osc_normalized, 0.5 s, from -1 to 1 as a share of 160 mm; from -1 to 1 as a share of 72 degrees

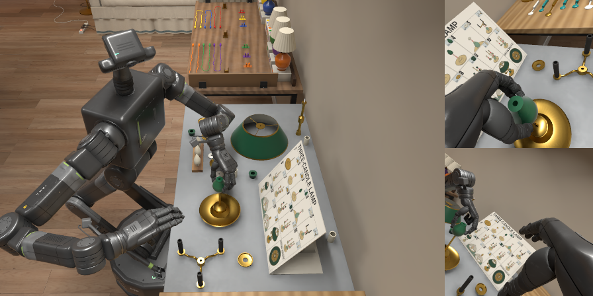R 328 -373 341, 35 54 -77, 42 64 64, 96, tips 15 -12 123, 21 106 124, 4 106 125, -13 107 122, -28 104 102. L 375 -34 176, -11 -24 -97, -92 39 0, 43, tips 15 -17 125, 23 -75 126, 6 -75 125, -10 -43 55, -22 -41 51. Base. Camera 681 -864 1197, -24 69 -69, 94 33 0

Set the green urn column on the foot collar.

[0.000, 0.000, 0.000, 0.000, 0.000, 0.000, -1.00, 0.000, 0.000, 0.000, 0.000, 0.000, 0.000, 0.000, 0.000, 0.000, 0.000, 0.000, 0.000, 0.000, 0.000, 0.000, 0.001, 0.001, -0.159, 0.000, 0.000, 0.000, 0.41, 0.000, 0.000, 0.000, 0.000, 0.000, 0.000, 0.000, 0.000, 0.000, 0.000, 0.000, 0.000, 0.000, 0.000, 0.000, 0.000, 0.000, 0.000]
